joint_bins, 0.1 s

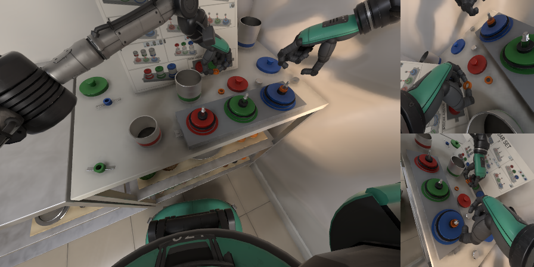R joints 136 86 -111 106 117 -69 -37, 489 -333 111, -1 1 -100, 58 81 0, 22, tips 17 21 107, 17 73 108, 6 43 74, -10 40 65, -22 40 58. L joints 94 8 -73 69 83 -64 -16, 589 -132 47, 1 -1 -100, -31 95 -1, 9, tips 18 -29 106, 18 -63 108, 6 -44 70, -10 -40 62, -21 -40 55. Torso joints 151. Base. Camera 183 -12 351, 48 -10 -87, -14 -99 4

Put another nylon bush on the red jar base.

128 128 128 128 128 128 128 57 128 128 128 128 128 128 128 128 128 128 128 128 128 128 128 131 132 132 139 136 121 126 0 128 128 128 128 128 128 128 128 127 128 128 127 128 128 128 128 128 128 128
